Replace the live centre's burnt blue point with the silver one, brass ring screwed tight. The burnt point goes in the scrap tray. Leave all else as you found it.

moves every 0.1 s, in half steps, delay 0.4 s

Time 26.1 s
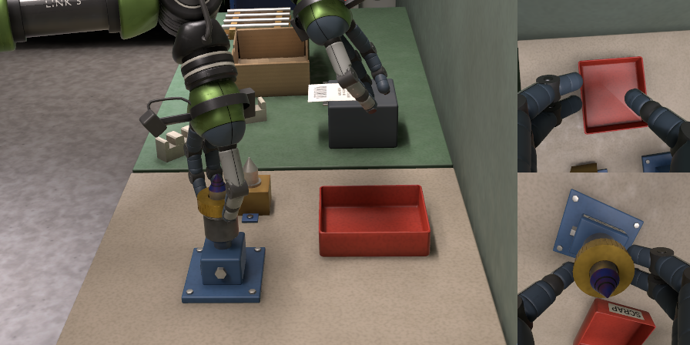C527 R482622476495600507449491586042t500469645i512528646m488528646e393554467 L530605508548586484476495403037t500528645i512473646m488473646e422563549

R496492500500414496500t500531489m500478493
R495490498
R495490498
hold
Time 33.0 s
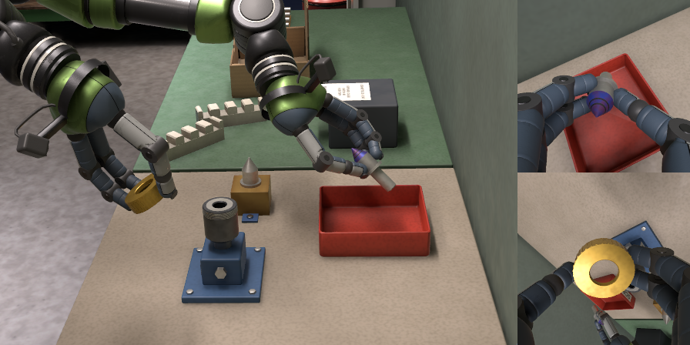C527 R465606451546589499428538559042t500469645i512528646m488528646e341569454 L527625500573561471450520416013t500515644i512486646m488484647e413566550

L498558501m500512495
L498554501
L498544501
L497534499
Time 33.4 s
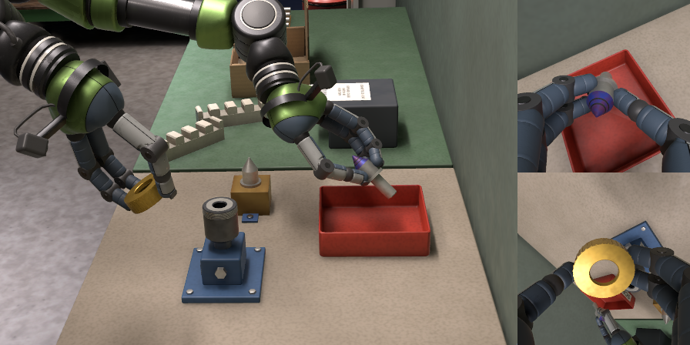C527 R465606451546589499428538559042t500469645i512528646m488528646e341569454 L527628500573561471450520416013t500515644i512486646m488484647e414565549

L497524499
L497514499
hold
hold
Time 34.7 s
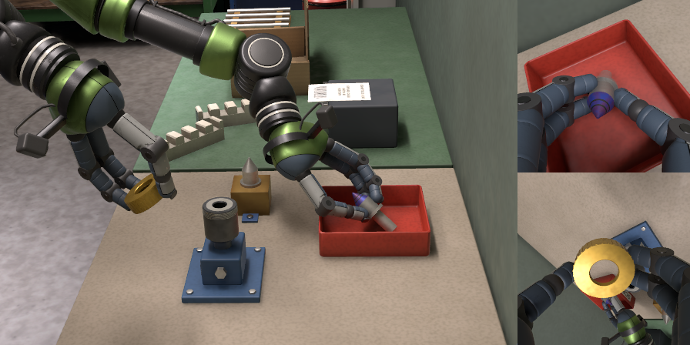C527 R465606451546589499428538559042t500469645i512528646m488528646e341569454 L528641500573561471450520416013t500516644i512486645m488485646e420563548

Lt500508501m500491500
Li500493501m500494500
hold
Lt500501500i500498500
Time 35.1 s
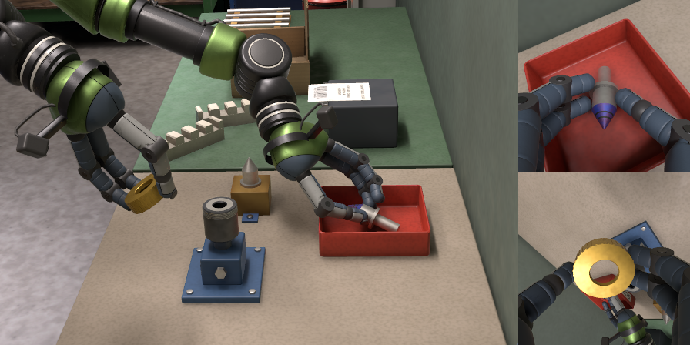C527 R465606451546589499428538559042t500469645i512528646m488528646e341569454 L528641500573562471450520416020t500520645i512483646m488481646e420563548

hold
L498492501501498502500
L499474498503494512500
L497456499505490524500
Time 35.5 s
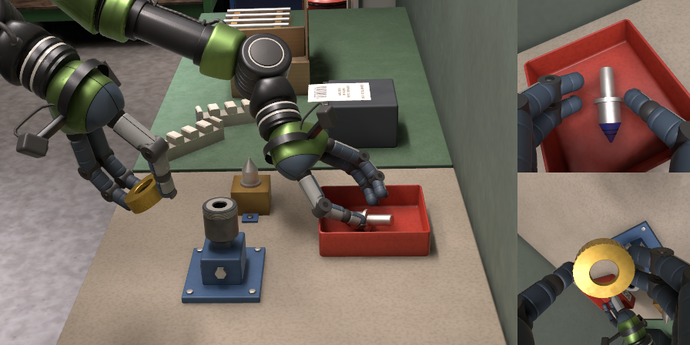C527 R465606451546589499428538559042t500469645i512528646m488528646e341569454 L528641500573562471450520416036t500527645i512474647m488473647e420563548

L485446505505486533500
L471446514508484539500
L456452524508482543500
L445458529508482543500
L434468534508482543500
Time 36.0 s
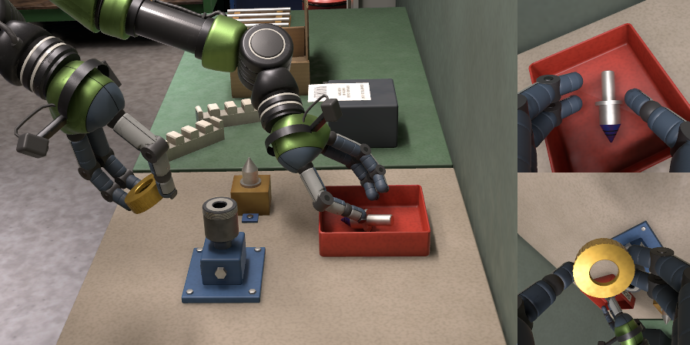C527 R465606451546589499428538559042t500469645i512528646m488528646e341569454 L528637500570566474451518415037t500528645i512473647m488473647e419564548

L429474537508482543500
L425476539508482543500
L422480540508482543500
L422482540508482543500
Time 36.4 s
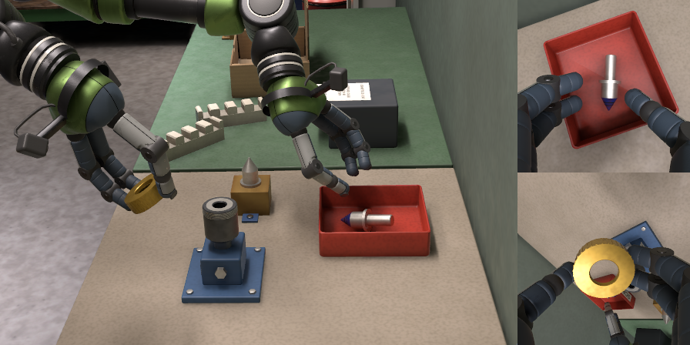C527 R465606451546589499428538559042t500469645i512528646m488528646e341569454 L521629504554583483456511411037t500528645i512473647m488473647e416565549

L420488541509482545500
L420500541509484545500
L424512540509484540500
L445536529506488530500
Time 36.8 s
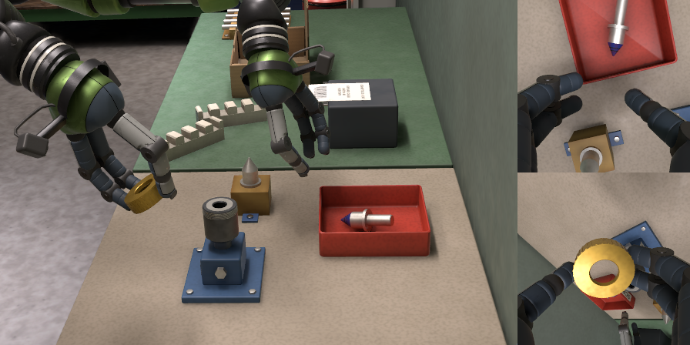C527 R465606451546589499428538559042t500469645i512528646m488528646e341569454 L508625510532594492464504407037t500528645i512473647m488473647e412566550

L468554516
L486560507
L495550503
L498532501500500500500
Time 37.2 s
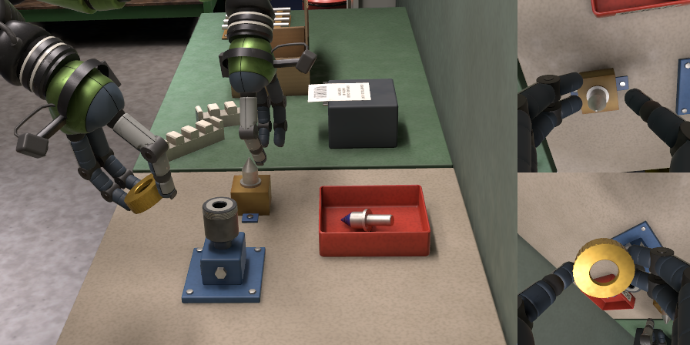C527 R465606451546589499428538559042t500469645i512528646m488528646e341569454 L494625518507600499473501404037t500528645i512473647m488473647e409567551

L497514499
L497502499
hold
hold
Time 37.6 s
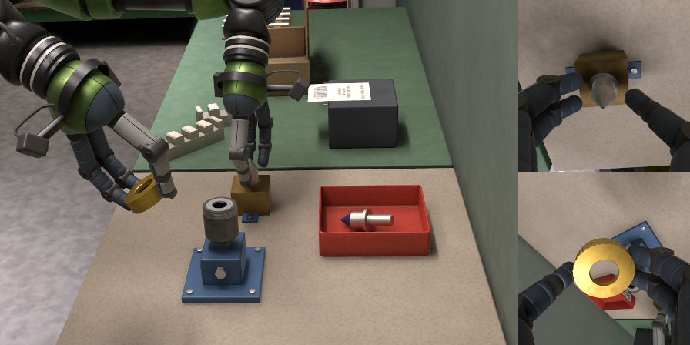C527 R465606451546589499428538559042t500469645i512528646m488528646e341569454 L490635520500600500476500403037t500528645i512473647m488473647e409567552

L497496499t500496500i500504500m500504500
Rt500529490i500477492 Lt500488500i500512500m500512500
Lt500488500i500512500m500512500
Li500508500m500508500
Lt500496499i500504499m500504499
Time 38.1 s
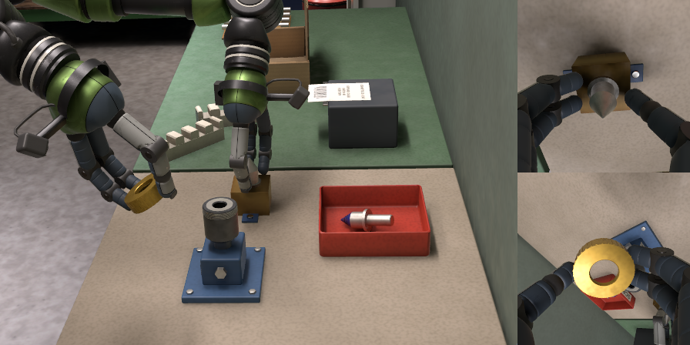C527 R465606451546589499428538559042t500469645i512528646m488528646e341569454 L490637520500600500476500403037t500528645i512473647m488473647e410567552

Lt500493497i500505498m500505498
Lt500489494i500508496m500509496
Lt500489495
Lt500489496i500510496m500511496
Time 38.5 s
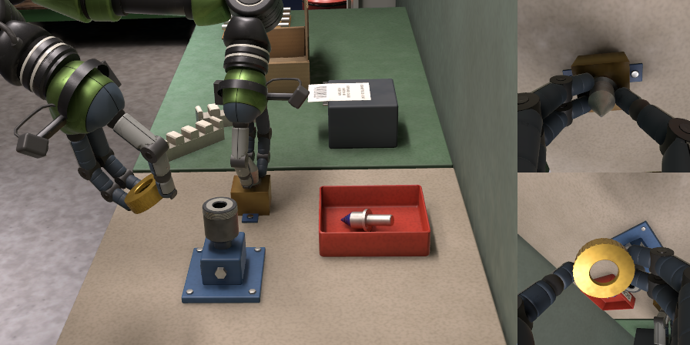C527 R465606451546589499428538559042t500469645i512528646m488528646e341569454 L490636520500600500476500403016t500517646i512484647m488483647e410567552

hold
hold
L497496499
L497482499
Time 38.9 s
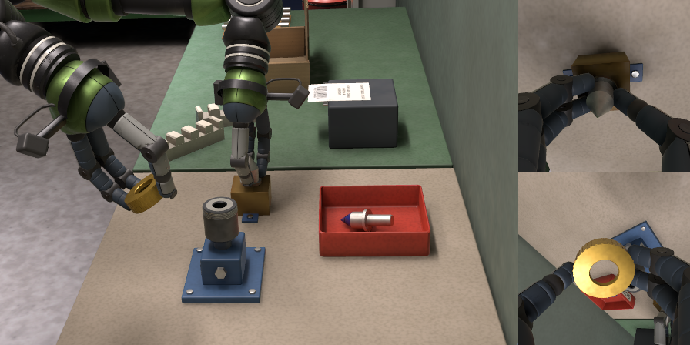C527 R465606451546589499428538559042t500469645i512528646m488528646e341569454 L490636520500600500476500403014t500515644i512484646m488483646e410567552

L497462499
L497436499
L496416497500502500500
L494396487498504501500
L493388472498508501500
L489394445500514500500
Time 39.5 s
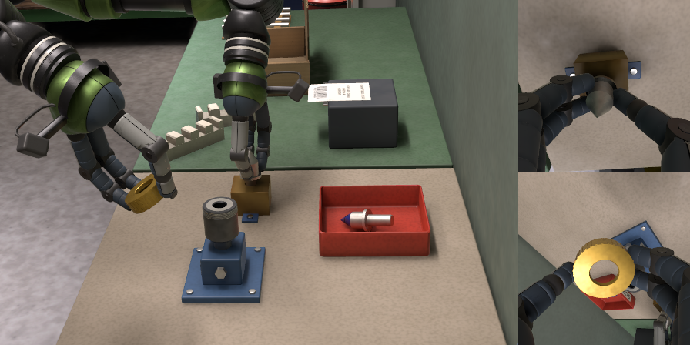C527 R465606451546589499428538559042t500469645i512528646m488528646e341569454 L490633520500600500476500403014t500515644i512484646m488483647e409567552

L485410418500520500500
L480438396500524500500t500491497m500513495
L478462382500528500500
L475482376500530500500
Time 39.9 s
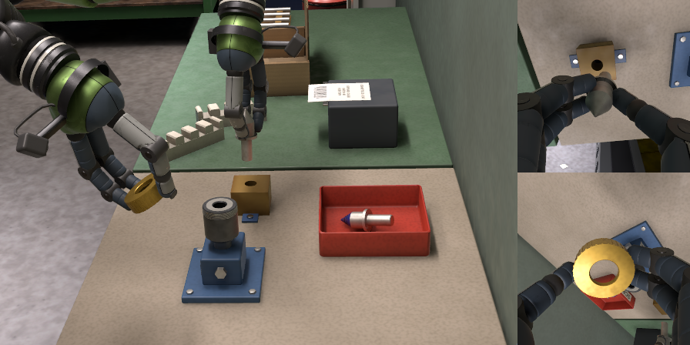C527 R465606451546589499428538559042t500469645i512528646m488528646e341569454 L489615517500600500473500404013t500514644i512485646m488483647e409567551

L475490376500530500500
L478500386498528501500
L480508401498524501500
L485518427498518501500
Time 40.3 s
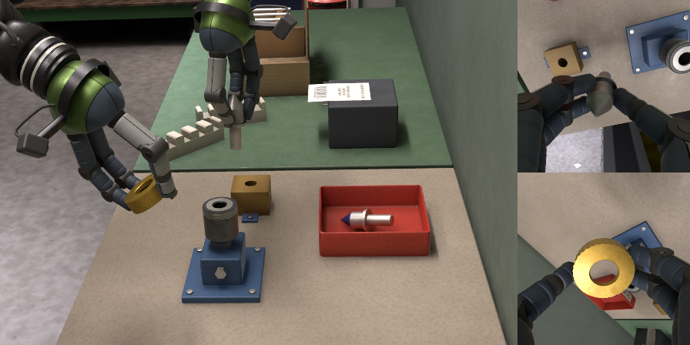C527 R465606451546589499428538559042t500469645i512528646m488528646e341569454 L486605499500600500459500409013t500515644i512485646m488484647e413565546

L490526452500512500500
L493522477
hold
hold
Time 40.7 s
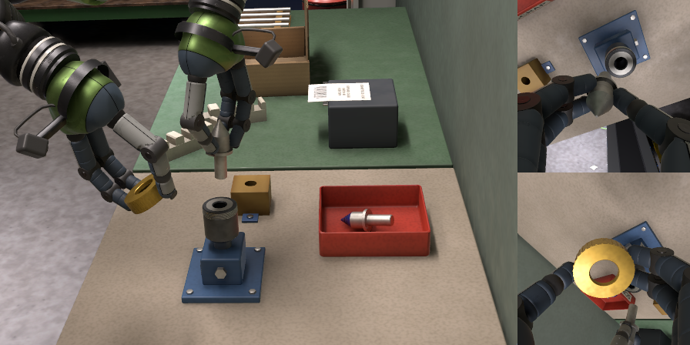C527 R465606451546589499429538559042t500469645i512528646m488528646e341569454 L483606479500600500445500417013t500515645i512485646m488484647e418563538

hold
hold
hold
L497504499506500495500
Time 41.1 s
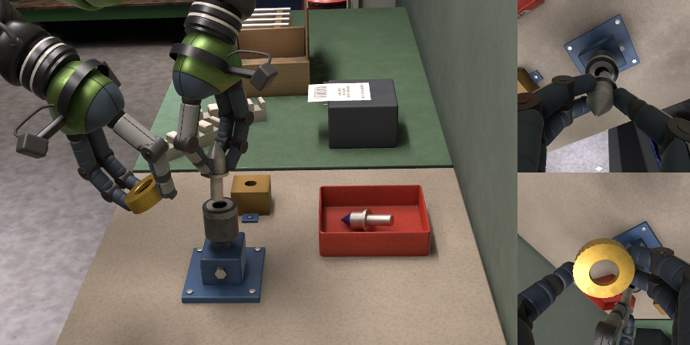C527 R465606451546589499428538559042t500469645i512528646m488528646e341569454 L482609475500600501442500419013t500515645i512485646m488484647e419562535

L498508496514500491500
L498514496514500491500
L499516498
L498522501
L496526502
L498532501
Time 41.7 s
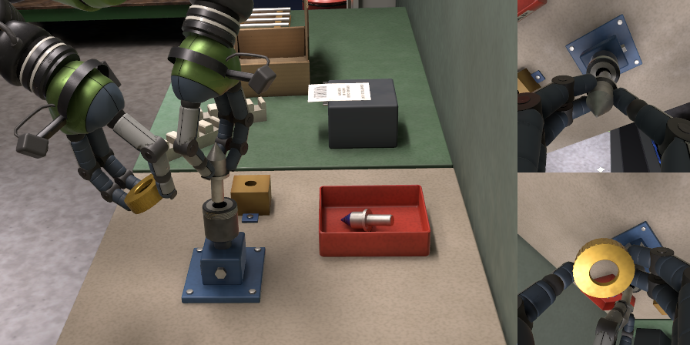C527 R465606451546589499428538559042t500469645i512528646m488528646e341569454 L482611475502600504442504419013t500515645i512485646m488484647e419562535

L498532501
L498526501
L498518501
L498510501
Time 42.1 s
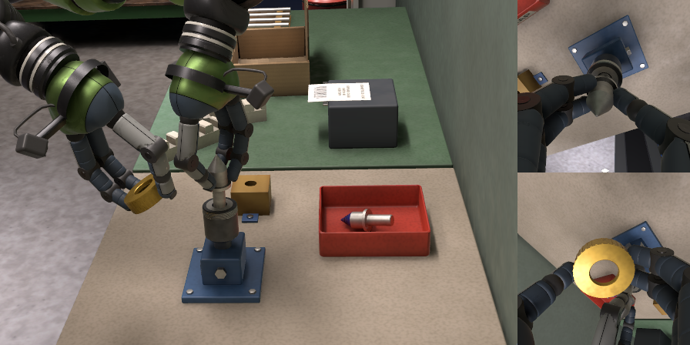C527 R465606451546589499428538559042t500469645i512528646m488528646e341569454 L482614475504600507442508419013t500515645i512485646m488484647e419562534

hold
hold
Lt500493497i500506498m500510496
Lt500498499i500502499m500503499
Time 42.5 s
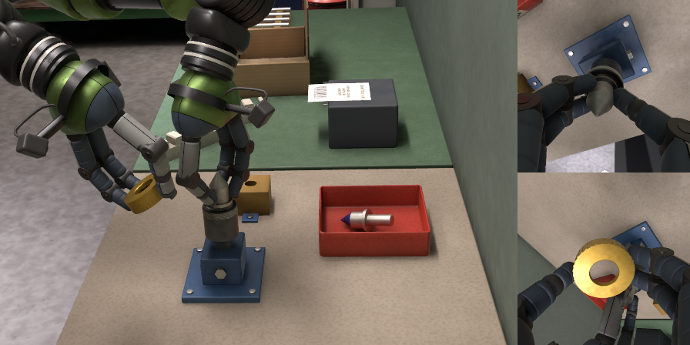C527 R465606451546589499428538559042t500469645i512528646m488528646e341569454 L482620475504600507442508419013t500515645i512485646m488484647e418562534

Lt500501500i500499500m500499500
Lt500502500i500498500m500498500
Lt500503500i500497500m500496500
Lt500504500i500496500m500495500
Lt500510501i500490501m500491500
hold
Lm500495500
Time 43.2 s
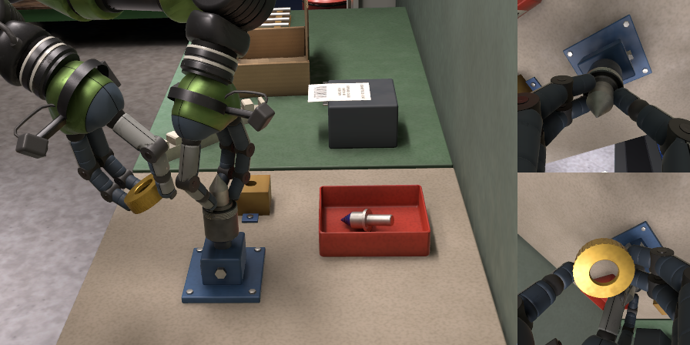C527 R465606451546589499428538559042t500469645i512528646m488528646e341569454 L482620475504600507442508419016t500517645i512484646m488483647e418562534

Lt500503500
hold
Lt500501500
hold
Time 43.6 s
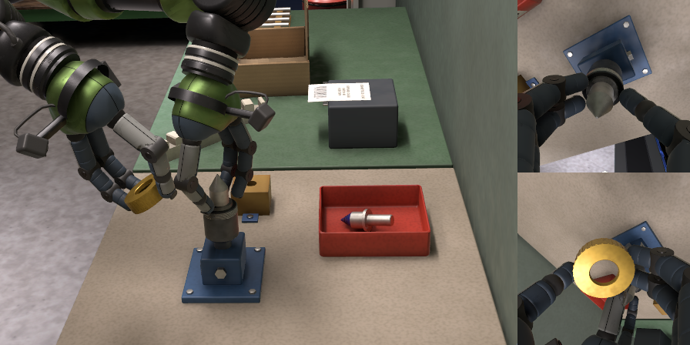C527 R465606451546589499428538559042t500469645i512528646m488528646e341569454 L482620475504600507442508419032t500525645i512476647m488475647e418562534

hold
L498494501
L498472501
R499498503 L501446502499500498500
R505496511498494505500 L519428515495496494500
R514496520497488512500 L543422534490490489500
R522496532496482520500 L569440555486484480500
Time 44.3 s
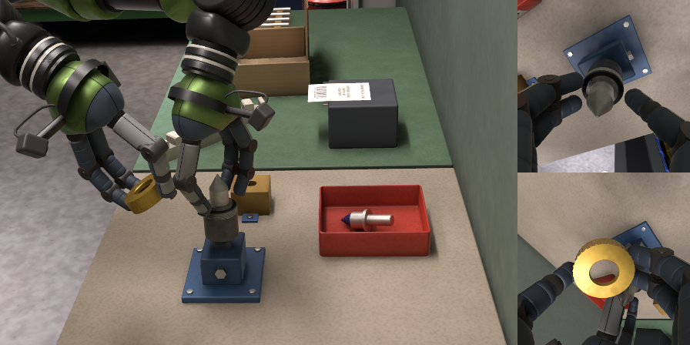C527 R465606451546589499428538559042t500469645i512528646m488528646e341569454 L482620475504600507442508419037t500528645i512474647m488473647e418562534

R528496540494478525500 L590462570481480476500
R532496547493474528500 L600484578480478472500
R533496549494472529500 L607492582477476471500
R532496547494472529500 L607498582479476470500
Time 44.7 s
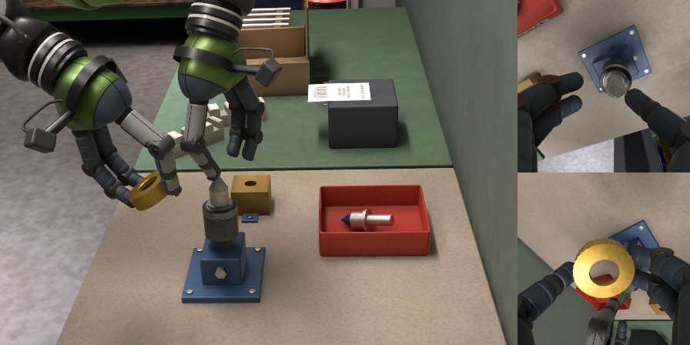C527 R467606453542591500425535556042t500469645i512528646m488528646e343569455 L487608478509600504445508417037t500528645i512474647m488473647e419562535

R534498546494472529500 L606498580479476470500
R531500545494472529500 L605498578479476470500
R532502547494472529500 L600498573479476470500
R532506547494472529500t500529491i500476492m500477492 L583498562483480475500
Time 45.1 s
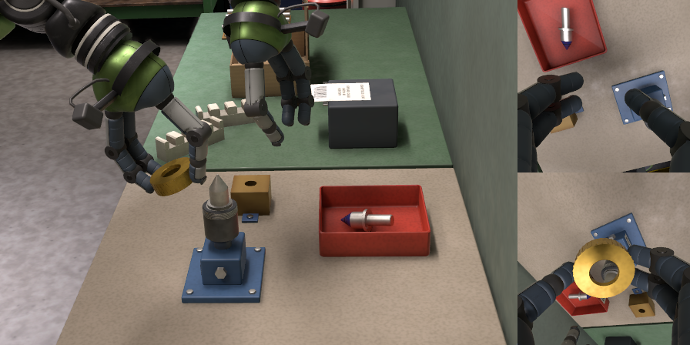C527 R472606461526597502412523542042t500469645i512528646m488528646e355569456 L505605491524597493458504409037t500528645i512474647m488473647e419563542

R531514545496472529500 L560498546486486480500
R525526537496478524500 L533498526492492488500
R518534527498484519500
R508528516498490510500
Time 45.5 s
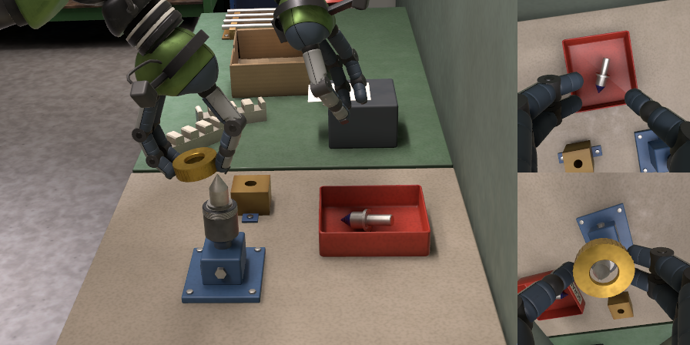C527 R477606468510599501404509528042t500469645i512528646m488528646e370565459 L522605502540591486470499405037t500528645i512474647m488473647e421563547

hold
R498502501
Rt500528491i500477492m500478492
hold
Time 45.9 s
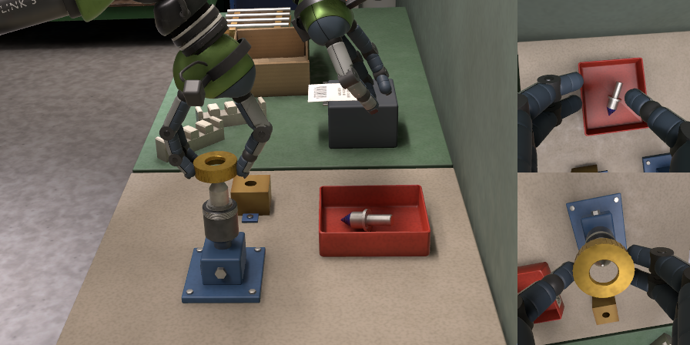C527 R482611475493600499401493513042t500469645i512528646m488527646e382560462 L531605509548586483476495403037t500528645i512474647m488473647e422563549

hold
R496508497503496501500
R496518497503492501500
R494528496501488502500
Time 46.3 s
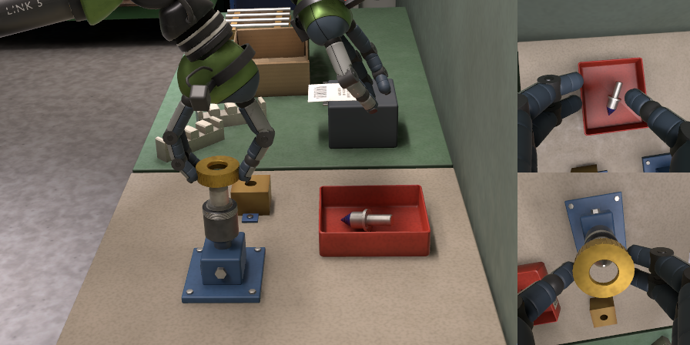C527 R482613476492600499401493511042t500469645i512528646m488527646e384559462 L530605508548586484476495403037t500528645i512474647m488473647e422563549

R495530498500486500500
R496530500500486500500
R497526499500486500500
R498522501502490499500
R497516499501492497500
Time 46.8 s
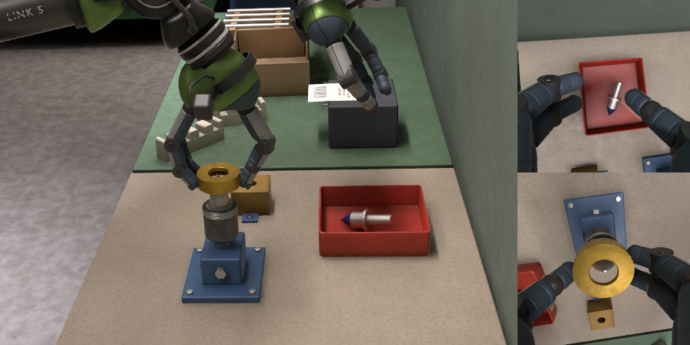C527 R482615476492600499401492508042t500469645i512528646m488527646e384560462 L531605508548586484476495403037t500528645i512474647m488473647e422563549

R497512499
R497508499500498500500
R497504499
hold
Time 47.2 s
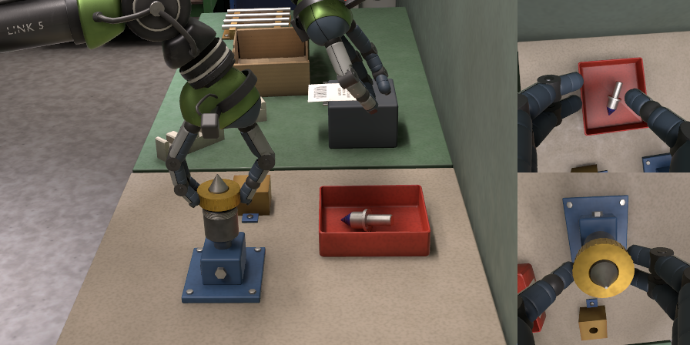C527 R482621476492600499400492500042t500469645i512528646m488527646e384560462 L531605508548586484476495403037t500528645i512474647m488473647e422563549

hold
R499500498500526500500
R499500498500554500500
R497500499500586500500
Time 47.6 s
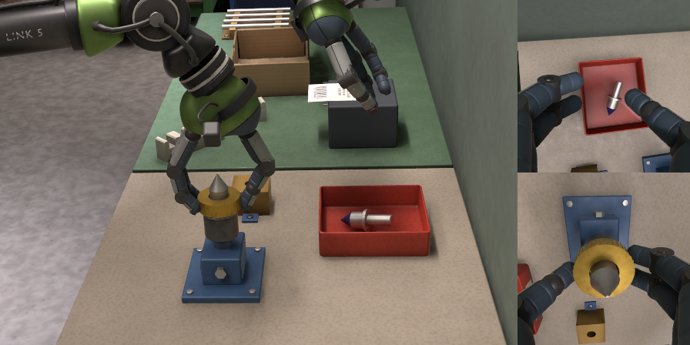C527 R482623476492600499400492498042t500469645i512528646m488528646e384560462 L530605508548586484476495403037t500528645i512474647m488473647e422563549

R497500499500608500500
R497500499500622500500
R497500499500628500500t500529490m500477492
R496500497500628500500
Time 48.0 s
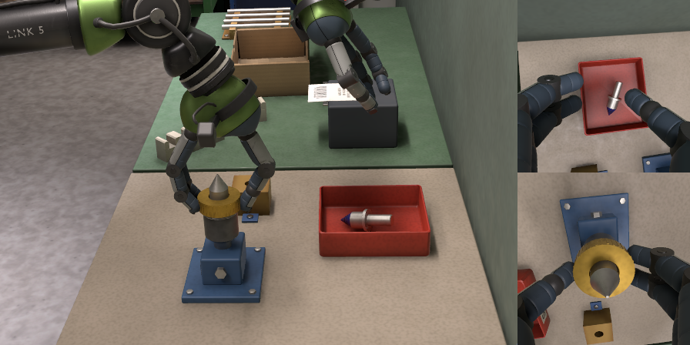C527 R482623476492600500401492511042t500469645i512528646m488528646e384559462 L530605508548586484476495403037t500528645i512474647m488473647e422563549

R496500497501628502500
R496500497501628502500
R497500499501630502500
R497500499499630503500
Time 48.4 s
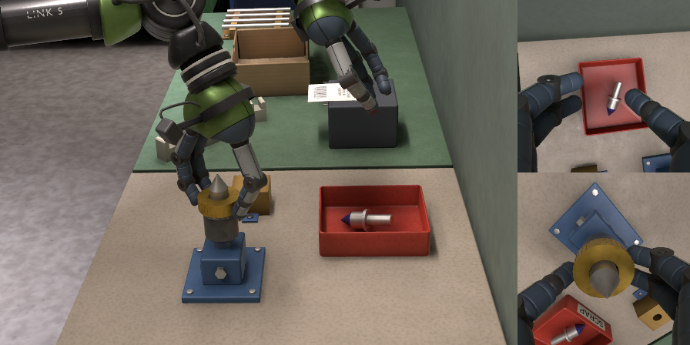C527 R482623476494600505430492571042t500469645i512528646m488527645e389556466 L531605508548586484476495403037t500528645i512474647m488473647e422563549

R496498500501628502500
R496498500501628502500
R496498500501628502500
R496498500501630502500
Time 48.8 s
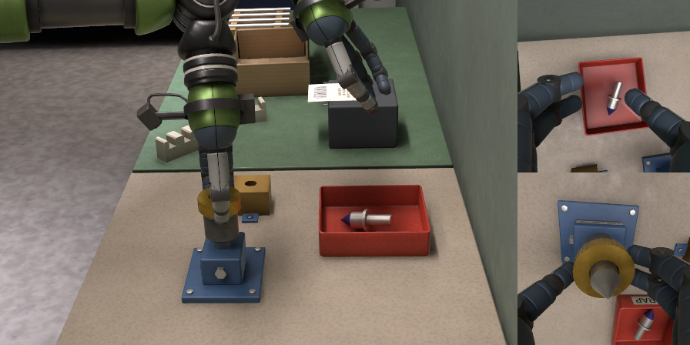C527 R482623475498600509490491599042t500469645i512528646m488527645e400549468 L530605508548586484476495403037t500528645i512474647m488473647e422563549

R496498500502630499500
R496498502502630499500
R498498501502628499500
R498498501503628501500
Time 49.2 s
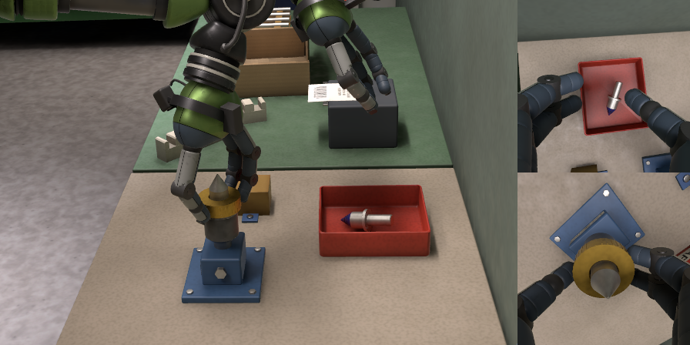C527 R482623475505600506569492572042t500469645i512528646m488527645e411539468 L530605508548586484476495403037t500528645i512474647m488473647e422563549

R498498501502628499500
R498498501502630499500
R498498501502630499500
R500498500504630498500
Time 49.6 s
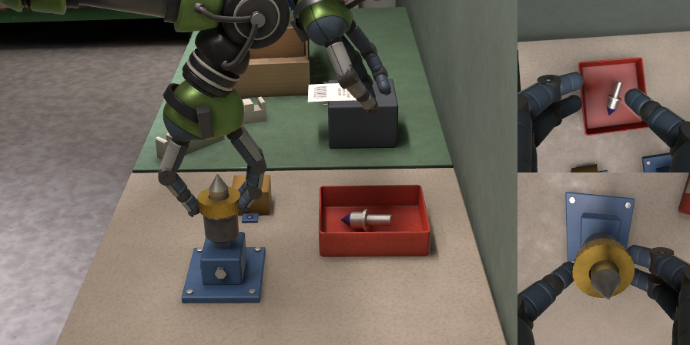C527 R482623475508600500600492503042t500469645i512528646m488527645e415535465 L530605508548586484476495403037t500528645i512474647m488473647e422563549

R500498500504630498500
R500498500501630497500
R500498500501630497500
R500498500501630497500
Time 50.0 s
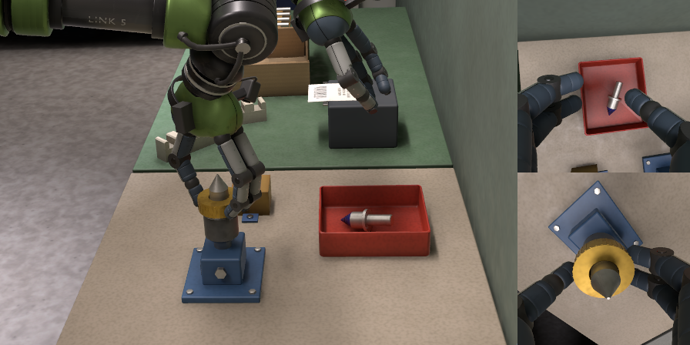C527 R482623475505600494574492433042t500469645i512528646m488527645e408542460 L530605509548586484476495403037t500528645i512474647m488473647e422563549

R499498498502630499500
R499498498500628500500
R499498498500628500500
R499498498499628498500 L497498499
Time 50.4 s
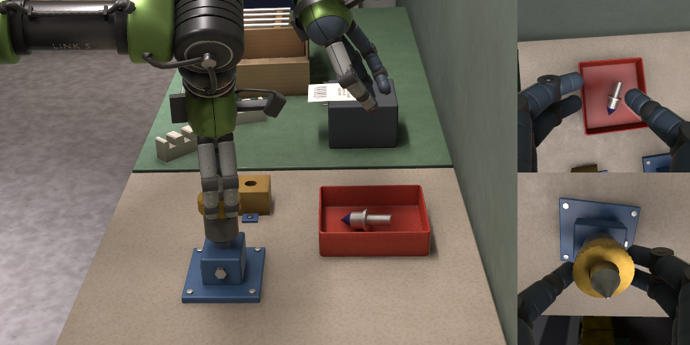C527 R482623476500600492505492400042t500469645i512528646m488527645e397552458 L530605509548586484476495403037t500528645i512474647m488473647e422563549

R499498498499622498500
R499498498499586498500
R499498498499544498500
hold
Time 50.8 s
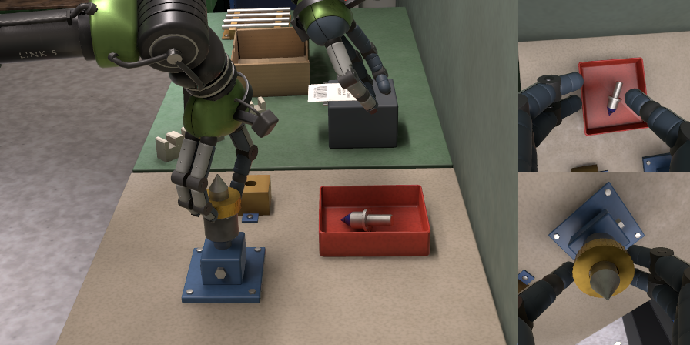C527 R482623476493600494434491425042t500469645i512528646m488527646e388558458 L531605509548586484476495403037t500528645i512474647m488473647e422563549

hold
hold
R499496498t500523494i500482495m500482495
R499494498t500508499i500494499m500494499
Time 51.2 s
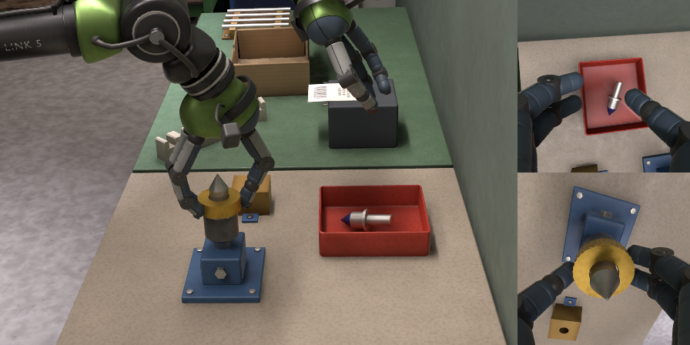C527 R482623476492600499404492472042t500469645i512528646m488528645e384560460 L530605509548586484476495403037t500528645i512474647m488473647e422563549

R499494498500498500500t500499500i500501500m500501500
R499494498500492500500t500498500i500502500m500502500
R497496499500472500500t500497500i500502500m500503500
R497496499500446500500t500497500i500503500m500503500
R497498499501416502500t500497500
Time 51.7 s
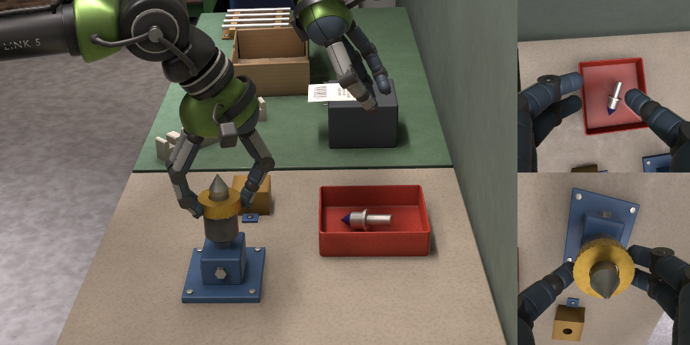C527 R482623476493600498404492473043t500469645i512529646m488528646e383560460 L531605509548586484476495403037t500528645i512474647m488473647e422563549

R497498499501392502500t500499500i500503500m500503500
R497498499502378499500t500499500
R497498499502372499500i500502500m500502500
R498498501502372499500m500502500
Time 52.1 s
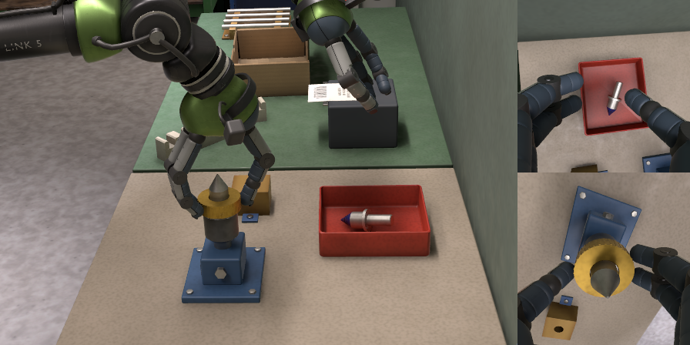C527 R482622476493600497409492460049t500465645i512532646m488531646e384560460 L531605508548586484476495403037t500528645i512474647m488473647e422563549

R498496501502372499500
R498498501502372499500
R498498501502372499500
R497498499502372499500
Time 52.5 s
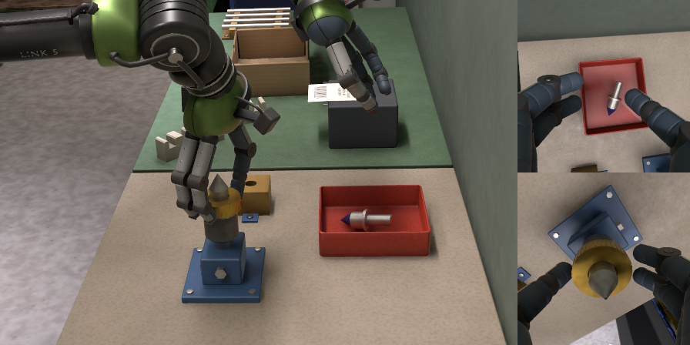C527 R482623475496600492455491411053t500464645i512534646m488534646e390557458 L531605508548586484476495403037t500528645i512474647m488473647e422563549

R497496499503372501500
R496496500501372502500
R496496500500372500500
R494496501500374500500i500501501
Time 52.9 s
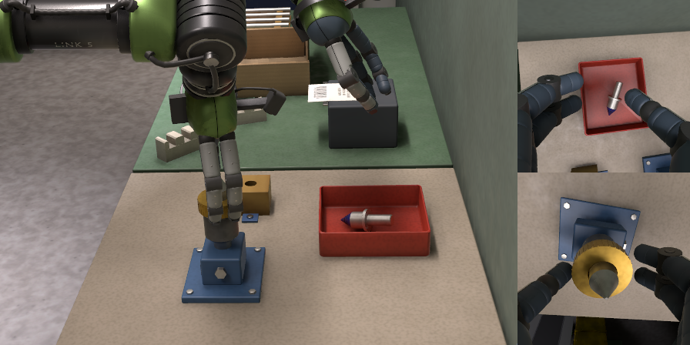C527 R482623475503600492530492405054t500464645i512535646m488535646e401549458 L531605508548586484476495403037t500528645i512474647m488473647e422563549

R496496500500374500500
R496496500500372500500
R496496500500372500500
R496496500498372501500
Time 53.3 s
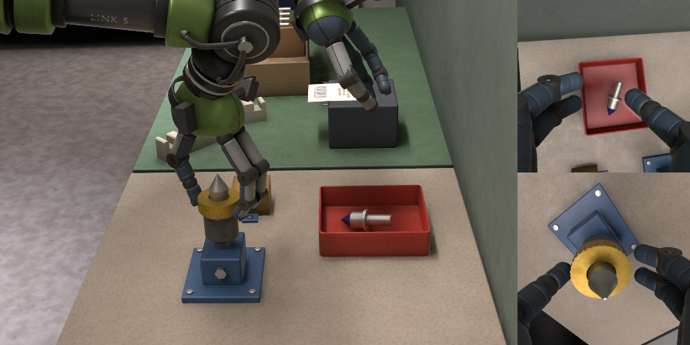C527 R482623475507600497588492453055t500463645i512535646m488535646e411540461 L531605509548586484476495403037t500528645i512474647m488473647e422563549

R495498498498372501500
R495498498498372501500
R495498498499372498500
R495498498499372498500
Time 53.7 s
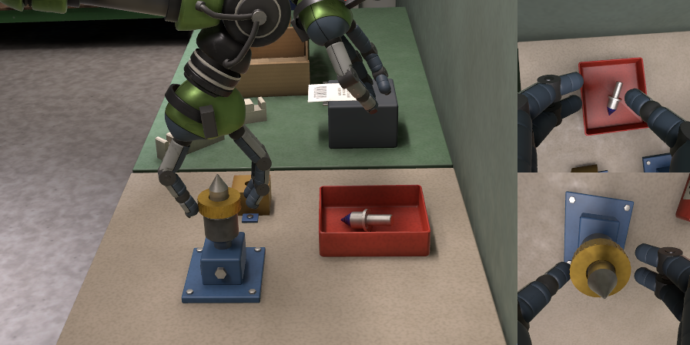C527 R483623476508600503596491527055t500463645i512536647m488535646e414535466 L531605509548586484476495403037t500528645i512474647m488473647e422563549

R495498498499372498500
R495498498497372499500
R495498498499372498500
R496498500499372498500
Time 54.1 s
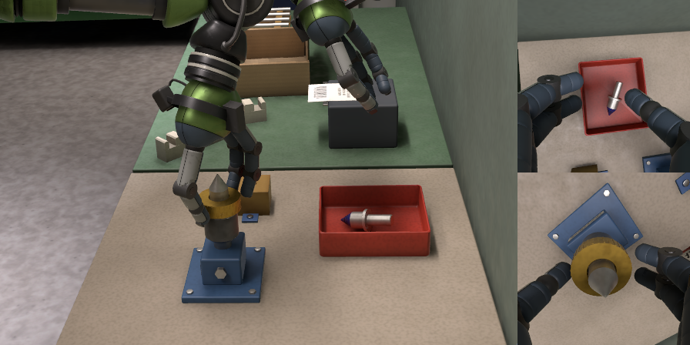C527 R483623476504600507558492581055t500463645i512536647m488535646e407542469 L531605509548586484476495403037t500528645i512474647m488473647e422563549

R496498497499372498500
R496498497499374498500
R496498497499374498500
R497498499501374497500
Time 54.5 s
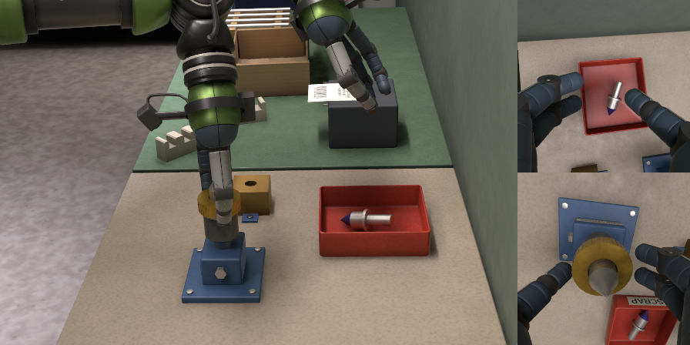C527 R482623476498600509484491598055t500463645i512536647m488535646e396552468 L530605509548586484476495403037t500528645i512474647m488473647e422563549

R499498498501380497500
R501498497501414497500
hold
hold
